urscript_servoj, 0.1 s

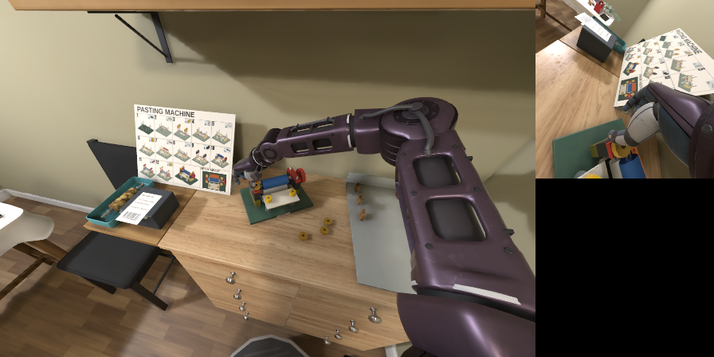R joints 109 27 -123 92 100 -29 11, 553 -7 114, 0 1 -100, 63 78 1, 26, tips 14 13 104, 12 66 105, 5 37 62, -8 34 56, -18 32 50. Torso joints 700. Base. Camera 133 -14 527, 72 -12 -68, -16 -99 0
servoj([1.8986, 0.4683, -2.1394, 1.6124, 1.7427, -0.5142, 0.2006])
rq_move(173)
set_thumb([0.014, 0.013, 0.104])
set_index([0.012, 0.066, 0.105])
set_middle([0.005, 0.037, 0.062])
set_ring([-0.008, 0.034, 0.056])
set_little([-0.018, 0.032, 0.050])
set_torso([0.700])
set_base([0.000, 0.000, 0.0000])

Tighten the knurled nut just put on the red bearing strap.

servoj([1.8516, 0.4654, -2.0859, 1.5233, 1.8139, -0.5576, 0.0739])
rq_move(175)
set_thumb([0.012, 0.013, 0.104])
set_ring([-0.009, 0.034, 0.055])
set_base([0.000, 0.000, -0.0001])
